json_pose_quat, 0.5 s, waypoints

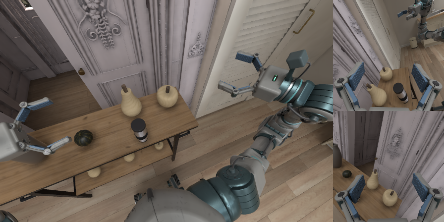R 306 -321 1032, 88 47 -7, 47 -83 30, 96. L 367 133 993, 16 -99 -7, -90 -11 -43, 96. Base. Head -26 57. Camera 99 -29 1296, 49 -24 -84, -43 -90 0
{"right": {"position": [0.306, -0.321, 1.032], "rotation": [0.061, -0.674, -0.284, -0.679], "gripper": 0.096}, "left": {"position": [0.367, 0.133, 0.993], "rotation": [0.318, 0.438, -0.585, 0.604], "gripper": 0.096}, "base": [0.000, 0.000, 0.000], "head": [-0.448, 0.990]}

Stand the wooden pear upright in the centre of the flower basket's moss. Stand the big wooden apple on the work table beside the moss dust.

{"right": {"position": [0.302, -0.323, 1.032], "rotation": [0.061, -0.674, -0.284, -0.680]}, "left": {"position": [0.363, 0.130, 0.995], "rotation": [0.316, 0.438, -0.586, 0.604]}, "base": [0.041, -0.009, -0.046]}
